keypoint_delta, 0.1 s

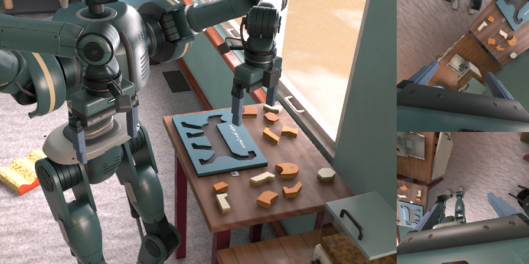R -159 575 797, 0 100 0, -69 0 -72, 110. L 142 603 977, 0 100 0, 69 0 72, 110. Base. Camera 1070, 2 56 83, 100 -3 0

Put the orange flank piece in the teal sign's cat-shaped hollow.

R500500500 L500501501
